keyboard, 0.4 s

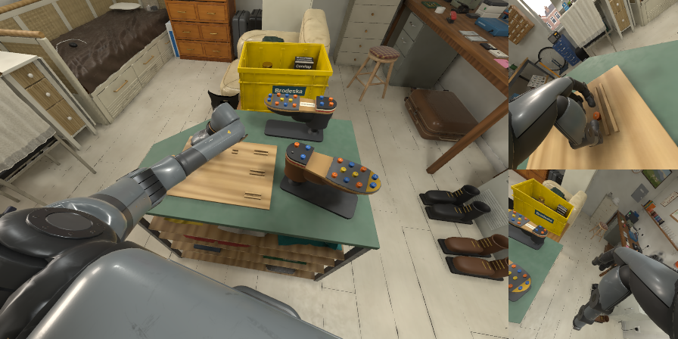R 477 87 230, 0 100 0, 36 0 93, 96, tips 17 -13 122, 29 106 123, 6 107 125, -18 107 121. L -203 610 563, -1 100 0, 100 1 -1, 14, tips 17 -25 108, 26 -67 109, 6 -44 75, -13 -40 67. Base. Head 21 53. Camera 1369, 0 79 61, 100 0 0

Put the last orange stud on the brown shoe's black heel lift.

L> f10
